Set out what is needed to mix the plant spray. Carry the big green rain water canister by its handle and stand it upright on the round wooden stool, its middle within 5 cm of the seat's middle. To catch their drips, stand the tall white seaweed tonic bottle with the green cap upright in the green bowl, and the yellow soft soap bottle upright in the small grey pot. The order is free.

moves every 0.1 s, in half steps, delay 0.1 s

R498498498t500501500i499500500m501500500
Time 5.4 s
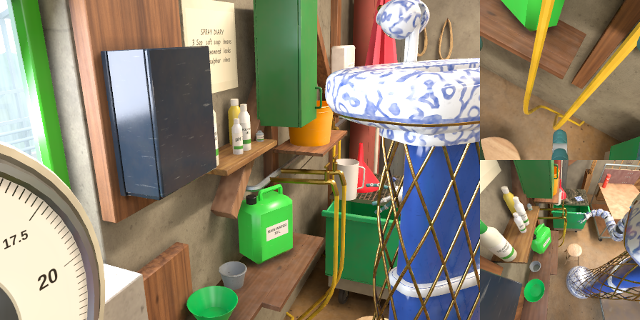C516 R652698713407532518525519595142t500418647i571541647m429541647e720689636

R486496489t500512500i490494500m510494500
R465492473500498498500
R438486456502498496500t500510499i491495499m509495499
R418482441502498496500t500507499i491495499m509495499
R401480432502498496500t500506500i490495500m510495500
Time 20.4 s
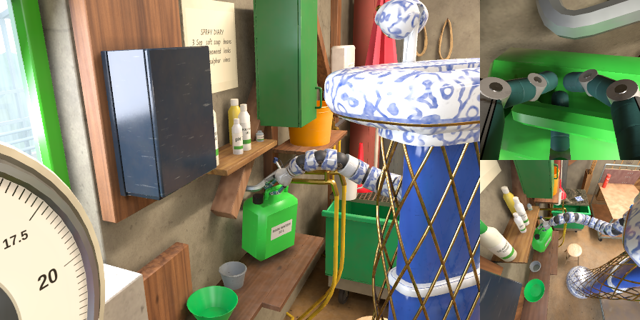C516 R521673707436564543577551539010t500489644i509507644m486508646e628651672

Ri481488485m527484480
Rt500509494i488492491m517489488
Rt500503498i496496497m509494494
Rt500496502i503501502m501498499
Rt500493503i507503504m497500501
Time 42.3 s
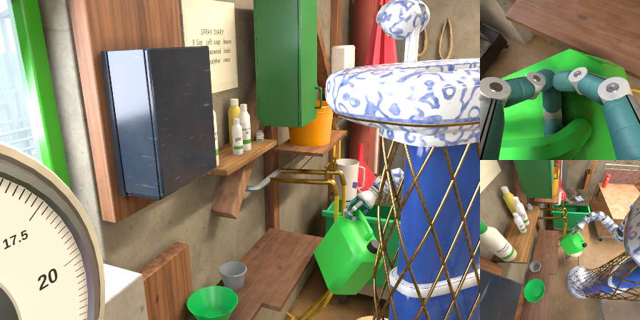C516 R608697669422561484524553582004t500486646i506498642m492496641e707676637

R490486494502494494500t500499500i506508505m495508506
R490480492500494496500t500497500i506508505m495508505
R490478490500492496500i505507503m496508504
R491476486500492496500t500499500i502504501m499508502
R491476482502488496500i501501500m502504500
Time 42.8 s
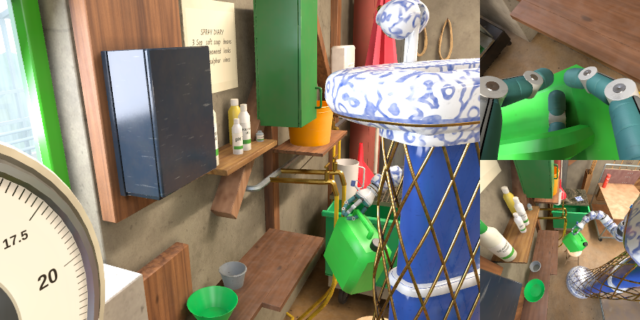C516 R606695668424562481521552583014t500484646i512506647m484505647e706675640

R493478478500488498500m505501500e501480524
R493480478500488498500m506499499e507474524
R495484478500488498500t500501501m507497498e511472522
R497486480500490498500m508495497e507480518
R497488482500490498500m508494497
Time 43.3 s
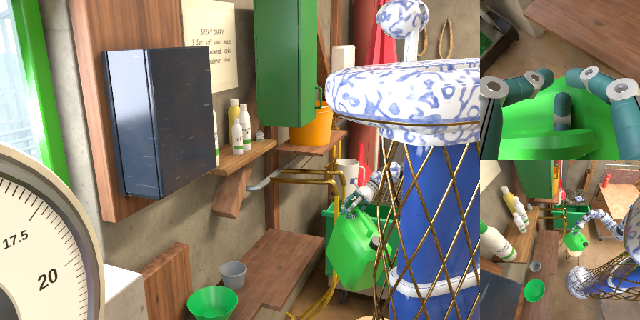C516 R605691663426562474514552584017t500485646i512507647m484513648e706672644

R499488484500492498500m507494497
R499490486502492498500m506494497
R500492490m505494497
Rm504494497
hold
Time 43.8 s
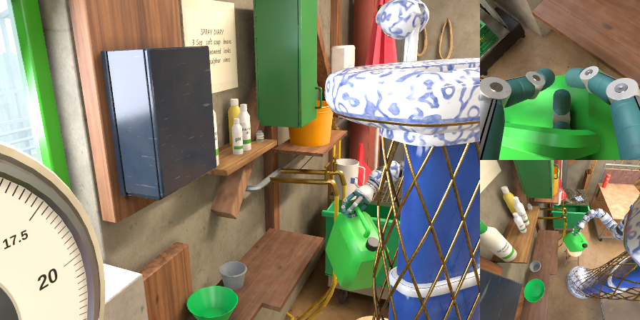C516 R605689660427562470509552585013t500485647i512507647m488509647e706671646

Rm504495498
hold
hold
hold
hold
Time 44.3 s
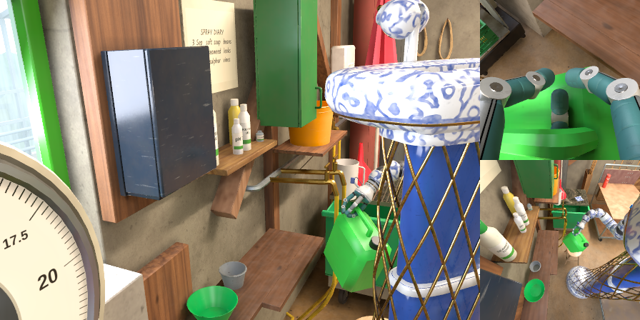C516 R605689660427562470509552585013t500485647i512507647m488507646e706671646

hold
hold
Rm503497499
hold
hold
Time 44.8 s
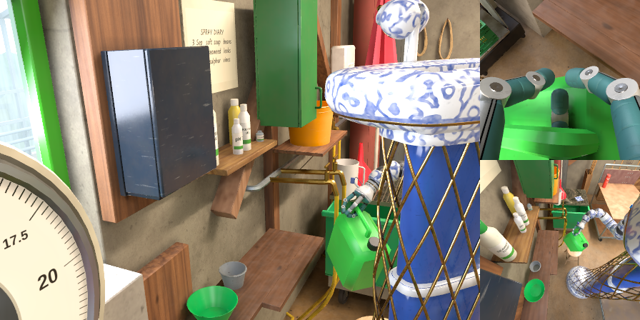C516 R605689661427562470509552585013t500485647i512507647m488507646e706671646

hold
hold
hold
Rm504497499
hold
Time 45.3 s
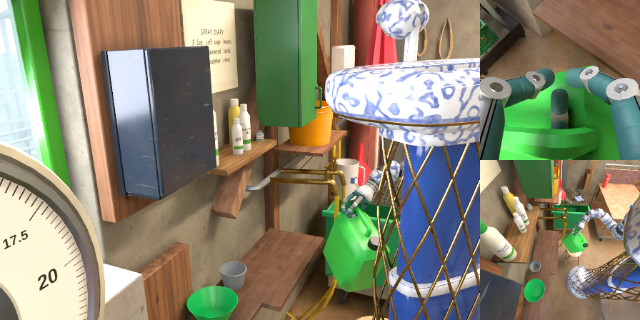C516 R605689660427562470509552585013t500485647i512507647m487507647e706671646

hold
hold
Rm504497498
hold
hold
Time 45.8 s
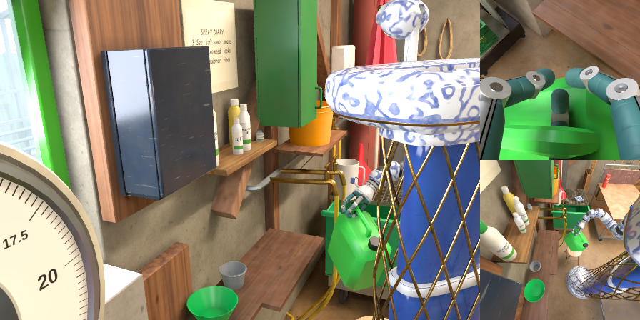C516 R605689661427562470509552585013t500485647i512507647m487507647e706671646

hold
hold
hold
Rm503498498
hold
